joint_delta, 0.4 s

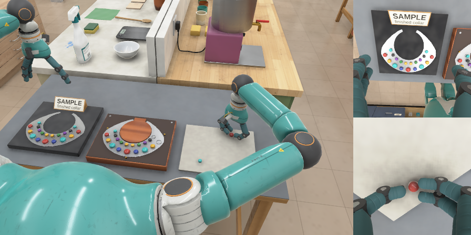R joints 95 85 -64 94 96 -88 -20, 536 -371 17, 0 1 -100, 62 79 1, 17, tips 0 -18 129, 12 17 130, -12 16 130. L joints 142 84 -88 92 -65 105 -50, 500 304 231, 0 0 -100, 0 -100 0, 126, tips 0 75 145, 12 -74 147, -12 -74 147. Torso joints 372. Base. Camera -206 -265 757, 73 11 -67, 15 -99 0

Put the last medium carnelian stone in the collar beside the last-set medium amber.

R496499490501497515501499t500502500i500498500m500498500 L501500500499500501500500 B500500500
